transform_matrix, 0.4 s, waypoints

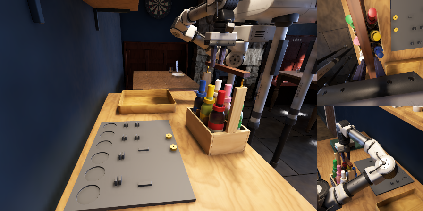R 490 268 323, 0 1 -100, 100 3 0, 23. Base. Camera 843 896 427, -16 -90 -40, -99 17 2
matrix: -0.028 1.000 0.001 0.490 1.000 0.028 0.006 0.268 0.006 0.001 -1.000 0.323; gripper: 0.023
base: 0.000 0.000 0.000

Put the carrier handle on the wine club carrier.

matrix: -0.035 0.999 -0.002 0.491 0.999 0.035 0.017 0.268 0.017 -0.002 -1.000 0.313; gripper: 0.000
